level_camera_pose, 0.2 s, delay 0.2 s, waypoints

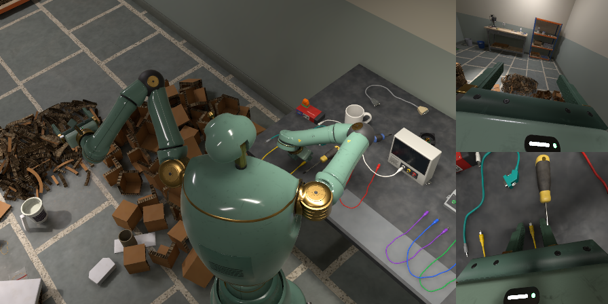R 159 1558 1228, 38 87 31, 65 -1 -76, 32. L -689 1141 1133, -62 7 78, 79 4 62, 110. Base. Camera 2421, -9 77 63, 99 11 0
R540890557538587531565499424032 L328785533438507578579504562110 B500500500

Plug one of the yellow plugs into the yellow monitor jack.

R538891557537587531565499424032
